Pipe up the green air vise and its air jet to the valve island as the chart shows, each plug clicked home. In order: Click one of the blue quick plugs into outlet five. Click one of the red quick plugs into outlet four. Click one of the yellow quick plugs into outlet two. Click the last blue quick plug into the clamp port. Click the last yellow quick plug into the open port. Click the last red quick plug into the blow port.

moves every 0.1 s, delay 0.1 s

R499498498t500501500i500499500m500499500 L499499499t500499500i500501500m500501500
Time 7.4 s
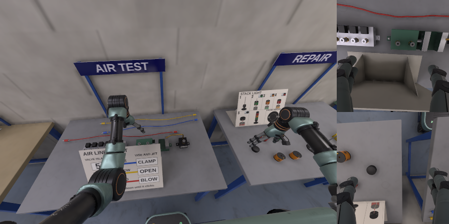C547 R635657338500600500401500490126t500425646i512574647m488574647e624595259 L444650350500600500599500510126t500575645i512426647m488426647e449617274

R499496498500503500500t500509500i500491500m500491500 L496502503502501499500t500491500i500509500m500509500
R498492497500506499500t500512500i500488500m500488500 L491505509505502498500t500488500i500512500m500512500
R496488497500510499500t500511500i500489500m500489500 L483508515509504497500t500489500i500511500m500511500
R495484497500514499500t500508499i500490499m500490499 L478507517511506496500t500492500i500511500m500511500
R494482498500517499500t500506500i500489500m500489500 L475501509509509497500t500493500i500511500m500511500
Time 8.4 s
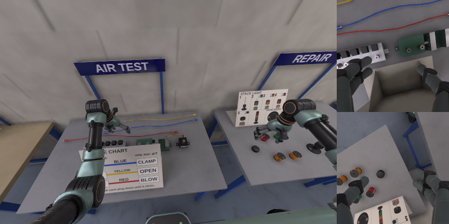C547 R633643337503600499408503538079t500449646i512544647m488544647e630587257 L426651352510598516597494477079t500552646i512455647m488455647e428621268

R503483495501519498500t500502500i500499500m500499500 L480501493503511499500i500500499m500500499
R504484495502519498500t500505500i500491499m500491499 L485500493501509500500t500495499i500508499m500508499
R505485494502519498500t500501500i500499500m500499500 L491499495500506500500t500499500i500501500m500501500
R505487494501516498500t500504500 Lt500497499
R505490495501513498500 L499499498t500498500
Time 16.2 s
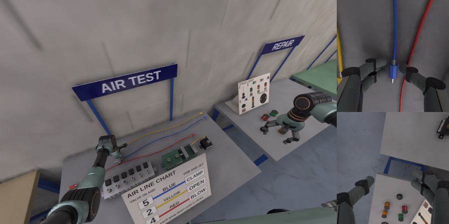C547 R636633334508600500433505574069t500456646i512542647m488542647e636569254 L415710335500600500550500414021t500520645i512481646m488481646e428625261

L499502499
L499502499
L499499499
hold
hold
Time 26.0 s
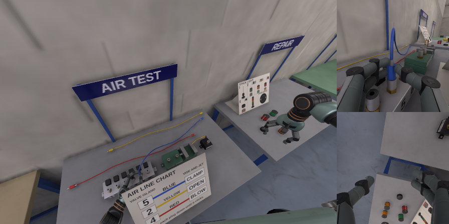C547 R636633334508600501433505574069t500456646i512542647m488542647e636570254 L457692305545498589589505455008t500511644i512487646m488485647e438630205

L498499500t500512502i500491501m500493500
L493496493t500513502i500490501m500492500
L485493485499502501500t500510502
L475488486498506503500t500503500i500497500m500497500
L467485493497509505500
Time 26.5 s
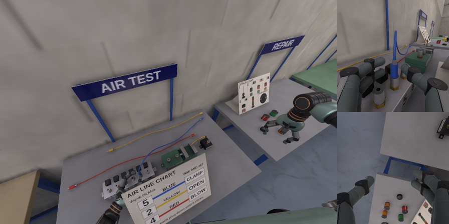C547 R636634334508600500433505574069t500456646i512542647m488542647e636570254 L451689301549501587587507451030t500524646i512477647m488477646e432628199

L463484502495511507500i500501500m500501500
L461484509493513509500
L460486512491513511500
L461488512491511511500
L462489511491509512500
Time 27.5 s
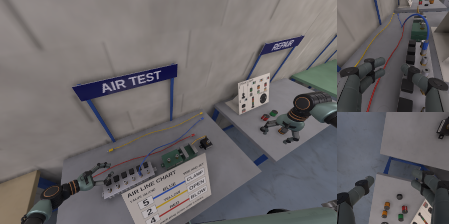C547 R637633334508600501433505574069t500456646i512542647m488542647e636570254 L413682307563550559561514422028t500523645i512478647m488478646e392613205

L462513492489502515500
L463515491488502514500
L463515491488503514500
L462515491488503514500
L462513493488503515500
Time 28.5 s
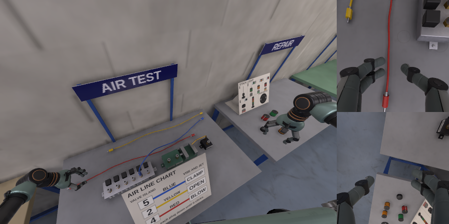C547 R637633334508600500433505574069t500456646i512542647m488542647e636569254 L374696300528593522547507412028t500523645i512478647m488478646e384609218

L470506493489502515500
L470506493489502515500
L475507493491502513500
L479510493492501512500
L486515495494501509500
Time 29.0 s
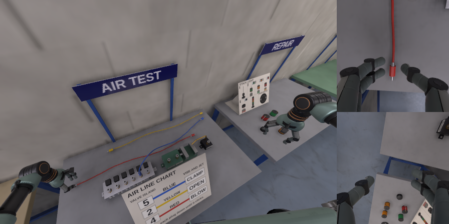C547 R637633334508600500433505574069t500456646i512542647m488542647e637569254 L359700296505600504543502410028t500523645i512478647m488478646e386613225

L493516497497501505500
L498511498499500502500
hold
hold
hold
Lt500497500i500503500m500503500
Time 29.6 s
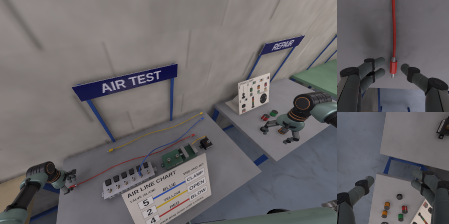C547 R637633334508600500433505574069t500456646i512542647m488542647e636569254 L357705295500600501543501410028t500523645i512478647m488478646e389615229

L499501499t500495498i500505498m500504499
L498504498t500498500i500502499m500502500
L499505497499500501500t500494498i500506498m500505498
L499505497t500500501i500499501m500500501
L499505498t500496499i500504499m500504499
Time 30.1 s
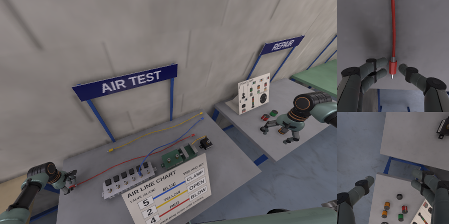C547 R637633334508600500433505574069t500456646i512542647m488542647e636569254 L357707294499600500543500410017t500518644i512483645m488483645e390616230

L499505498t500503501i500497501m500498501
L500505498t500502501i500498501
L500505499
L500504500
L500504500
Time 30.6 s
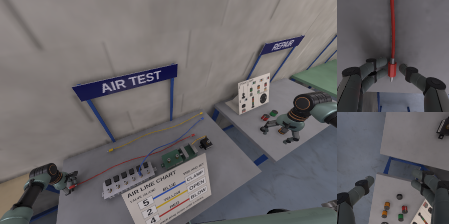C547 R637633334508600500433505574069t500456646i512542647m488542647e636569254 L357710294500600500543500410022t500520645i512481647m488481646e391617231

L500503499
L500503499
L500502498
L500499499
Li500499500
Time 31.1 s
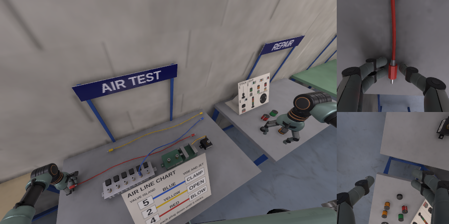C547 R636633334508600500433505574069t500456646i512542647m488542647e636569254 L356711295499600500543500410022t500520645i512481647m488481646e392617232

L499500499
hold
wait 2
Lt500495500i500505500m500504500
hold
Lm500504500
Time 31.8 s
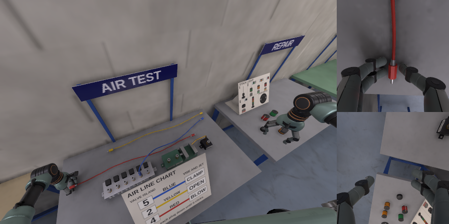C547 R637633334508600500433505574069t500456646i512542647m488542647e636569254 L356711294499600500543500410018t500518645i512483647m488483646e392617232

Lt500495500i500505500m500504500
Lt500495500i500505500m500505500
Lt500501500i500505500m500499500
L499500499t500497499i500502499m500502499
Lt500485493i500510495m500511495
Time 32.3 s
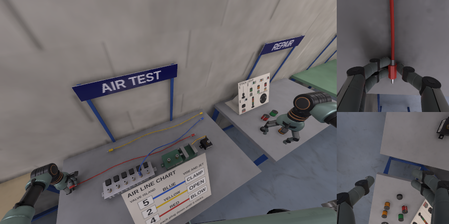C547 R636633334508600500433505574069t500456646i512542647m488542647e636569254 L356710294499600500543500410012t500515646i512488647m488485647e392617232

Lt500476488i500516492m500518492
hold
hold
Li500516493m500518493
L500499499t500478489
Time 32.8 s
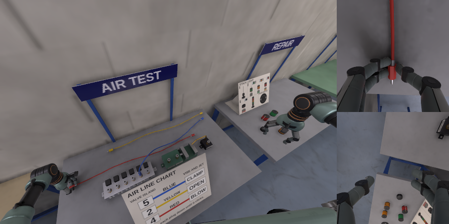C547 R637633334508600500433505574069t500456646i512542647m488542647e636569254 L356711294499600500543500410008t500512645i512489646m488486646e392617232

Lt500478488i500517492m500518492
Lt500477488m500519492
L500496499t500477487i500518491m500520491
L500485499501500499500t500476487i500519491
L503476499502500498500
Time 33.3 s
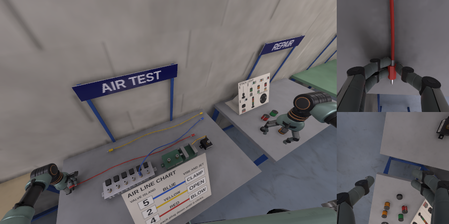C547 R637633334508600500433505574069t500456646i512542647m488542647e636569254 L357710294500600500543500410008t500512645i512489646m488486646e391616230

L511475500505499493500t500475486m500521491
L519480501508498489500t500473484i500521489m500523489
L524485502511498486500t500472483i500522489m500524489
L527488502512497485500
L528489502512496484500
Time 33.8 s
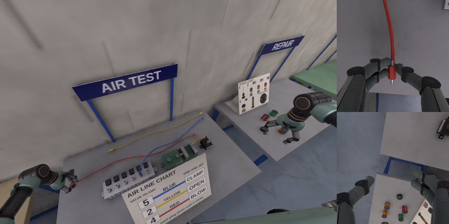C547 R637633334508600500433505574069t500456646i512542647m488542647e636569254 L365699295515598513546505411007t500512644i512489646m488486646e384610219

L529488502512496484500
L529487502512495484500
L529486501512495484500
L531484501512495484500
L533484500512495485500
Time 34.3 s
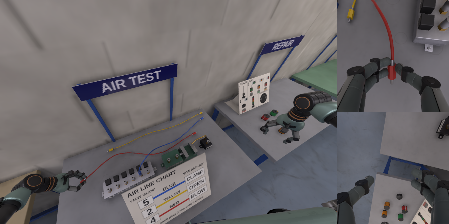C547 R637633334508600500433505574069t500456646i512542647m488542647e636570254 L382692297539585535555509417007t500512644i512488646m488486646e381604210

L536483500513495485500
L538484500513494485500
L540484499513494485500
L539485499513494486500
L539486499513493486500
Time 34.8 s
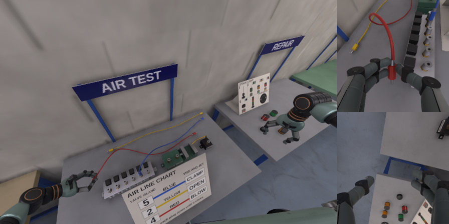C547 R637633334508600500433505574069t500456646i512542647m488542647e636570254 L402683298554562557566511426007t500512644i512488646m488486646e384603200

L538488499512492486500
L538492498512492486500
L539495497512492486500
L540498497512491486500
L541499498512491487500
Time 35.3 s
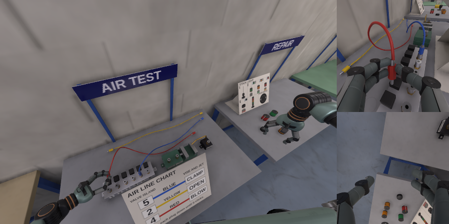C547 R637633334508600500433505574069t500456646i512542647m488542647e636570254 L422678299556533576579508439007t500512644i512488646m488486646e401613190

L543500499513492486500
L542501500512492487500
L538505502511493489500
L530509502508494492500
L517514502505497496500
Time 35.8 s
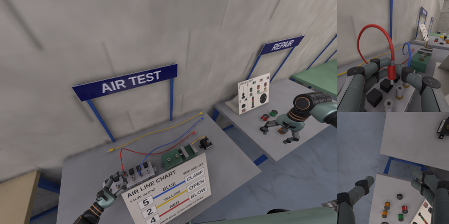C547 R636633334508600501433505574069t500456646i512542647m488542647e636570254 L443679300547504588588501453007t500512644i512488646m488486646e427624191

L507517500502499498500
L501511499
hold
hold
hold
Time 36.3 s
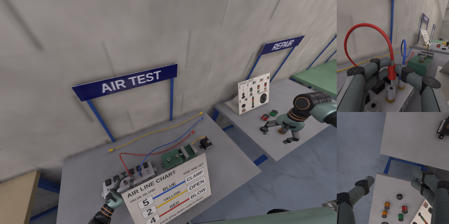C547 R636633334508600500433505574069t500456646i512542647m488542647e636570254 L447684300545500589589500455007t500512644i512488646m488486646e430626195

hold
hold
hold
hold
L499501500501500501500
L499503500501500502500
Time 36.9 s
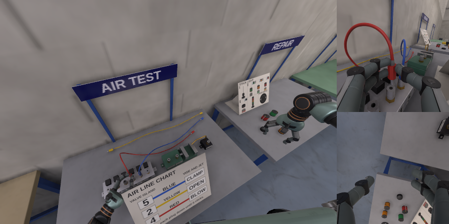C547 R636633334508600500433505574069t500456646i512542647m488542647e636570254 L447685300545500589589500455007t500512644i512488646m488486646e430626195

L499504500502500502500
L499504500502500502500
L499504500501500502500
L500505499
L500506498
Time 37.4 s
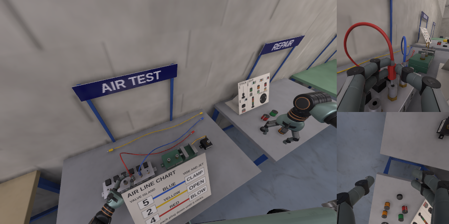C547 R636633334508600500433505574069t500456646i512542647m488542647e636570254 L447687300546500589589504455007t500512644i512488646m488486646e430627197

L499505499
L498505499
L498505499
L499507498
L499508498
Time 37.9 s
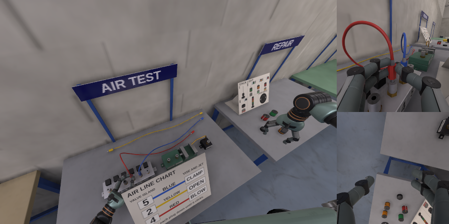C547 R636633334508600501433505574069t500456646i512542647m488542647e636570255 L446690300546499589589504454007t500512644i512488646m488486646e430628200

L498507499
L498508499498500501500
L499510499
L499511499
L498511499498499501500
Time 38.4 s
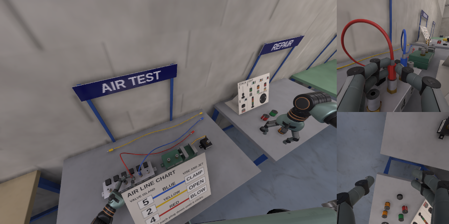C547 R636633334508600501433505574069t500456646i512542647m488542647e636570255 L446692301546499589589504454007t500512644i512488646m488486646e430629203

L498512499
L498514499497500501500
L498516499496500501500
L498501502500500500500
hold
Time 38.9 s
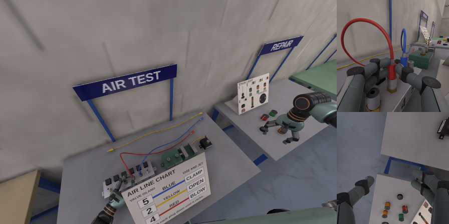C546 R636633334508600501433505574069t500456646i512542647m488542647e635570256 L446692302546498589589505455007t500512644i512488646m488486647e430629204

hold
hold
hold
hold
L499499502
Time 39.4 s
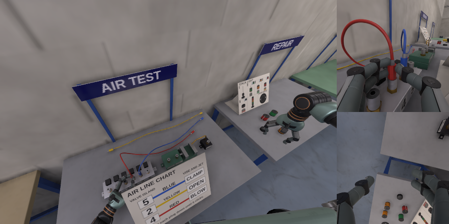C547 R636633334508600501433505574069t500456646i512542647m488542647e636570255 L447692301546498589589505454007t500512644i512488646m488486646e431629203

L499496501
hold
L499496502
hold
hold
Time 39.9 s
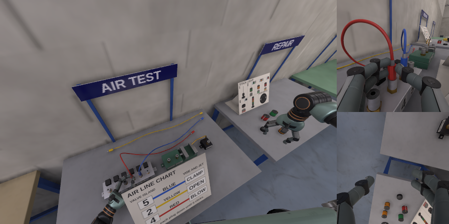C547 R636633334508600500433505574069t500456646i512542647m488542647e636570254 L447692300546499589589505455007t500512644i512488646m488486646e431629201

L499498502t500476486i500520490m500521490
L499499502t500489494i500508495m500510495
Lt500505500i500495500m500497499
L498498500t500511501i500490500m500492500
L493495492t500511502i500489501m500491501
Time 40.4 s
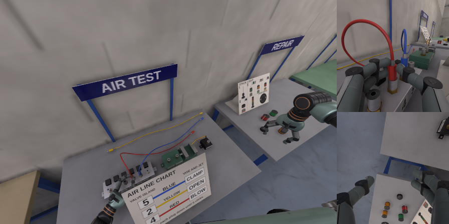C547 R636633334508600501433505574069t500456646i512542647m488542647e636570254 L447691301546499589589505455015t500517644i512485646m488484646e431629202

L488491483500502501500t500509502i500493501
L483483484499507502500t500503501m500497501
L481476492498512504500
L482475501497515506500t500499500m500501500
L483477507496516508500
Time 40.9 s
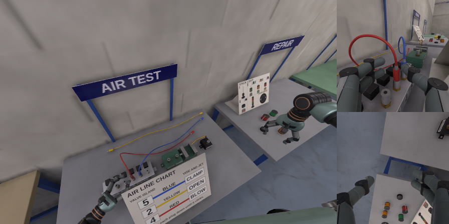C547 R636633334508600501433505574069t500456646i512542647m488542647e636570255 L439682296558505581581508441029t500524646i512478647m488477647e418623195

L482479513495516510500
L479482517493515511500
L473486525491511511500
L466490532490508512500
L465491539489506513500
